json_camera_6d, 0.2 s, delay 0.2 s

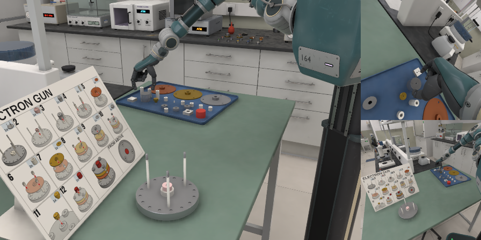R -151 -137 1421, 0 91 41, -100 -1 2, 37, tips 15 11 124, 15 82 125, 6 44 74, -10 40 66, -21 39 60. Base. Camera 523, -1 -91 -41
{"arm": {"position": [-0.151, -0.137, 1.421], "rotation": [-0.025, 0.411, -0.911, -1.000, -0.013, 0.022], "gripper": 0.037, "thumb": [0.015, 0.011, 0.124], "index": [0.015, 0.082, 0.125], "middle": [0.006, 0.044, 0.074], "ring": [-0.010, 0.040, 0.066], "little": [-0.021, 0.039, 0.060]}, "base": [0.000, 0.000, 0.000]}

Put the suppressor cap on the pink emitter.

{"arm": {"position": [-0.150, -0.135, 1.421], "rotation": [-0.025, 0.411, -0.911, -1.000, -0.013, 0.022], "gripper": 0.037, "thumb": [0.015, 0.011, 0.124], "index": [0.015, 0.083, 0.125], "middle": [0.007, 0.044, 0.074], "ring": [-0.010, 0.040, 0.067], "little": [-0.021, 0.039, 0.060]}, "base": [0.000, 0.000, 0.000]}
